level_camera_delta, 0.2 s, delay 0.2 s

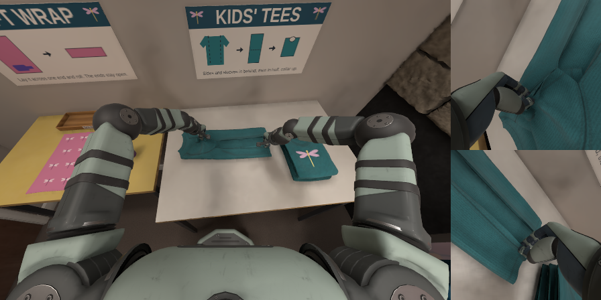R 207 643 454, -1 100 -9, -2 9 100, 0, tips 12 38 102, 14 47 105, 4 46 104, -11 42 102. L -123 641 504, -3 99 -10, -23 -10 -97, 0, tips 11 -36 102, 14 -47 104, 3 -46 104, -10 -43 103. Base. Head 0 56. Camera 676, 0 83 55, 100 0 0

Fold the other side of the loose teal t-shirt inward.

R500504515500500500500t505521488i503483493m500494498r500501500 L502505514500500500500t505476487i503516493m501506497r500499500 B500500500
